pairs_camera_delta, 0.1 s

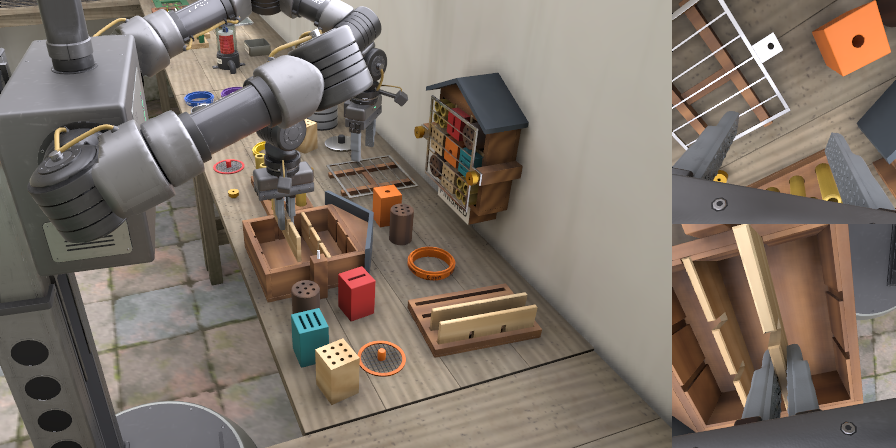R -102 -4 1256, 0 84 54, -94 18 -28, 7. L 64 -179 1461, 0 84 54, -41 49 -77, 76. Base. Camera 1585, 0 -84 -54

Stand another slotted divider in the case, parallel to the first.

R: position x=+0 y=+1 z=+0 grip=-7 | L: position x=+0 y=+0 z=+0 | base forward=+0 left=+0 turn_left=+0.0
